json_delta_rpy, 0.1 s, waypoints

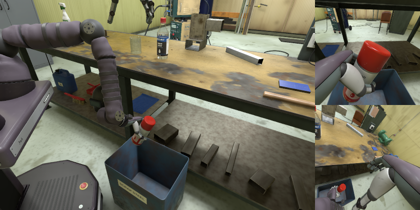R 561 61 1145, 0 0 -100, 100 0 0, 114, tips 15 -24 137, 21 109 141, 4 109 141, -13 110 136, -28 111 118. L 608 62 584, 49 -33 -80, -56 -83 0, 25, tips 16 -18 138, 20 -56 138, 4 -61 140, -12 -72 136, -28 -76 120. Camera 512 -618 1228, 18 82 -55, 98 -22 1

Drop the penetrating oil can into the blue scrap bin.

{"right": {"position": {"x": 0.3, "y": 0.3, "z": -0.1}}, "left": {"position": {"x": -12.2, "y": -14.0, "z": -95.9}, "rotation": {"roll": 1.3, "pitch": 4.1, "yaw": -3.9}, "grip": 0.09, "thumb": {"thumb_x": -0.6, "thumb_y": -22.3, "thumb_z": -3.9}, "index": {"index_x": -0.9, "index_y": 11.5, "index_z": -4.2}, "middle": {"middle_x": 0.4, "middle_y": 9.5, "middle_z": -4.3}, "ring": {"ring_x": 0.3, "ring_y": 3.6, "ring_z": -0.9}, "little": {"little_x": 0.4, "little_y": 4.5, "little_z": 0.3}}}
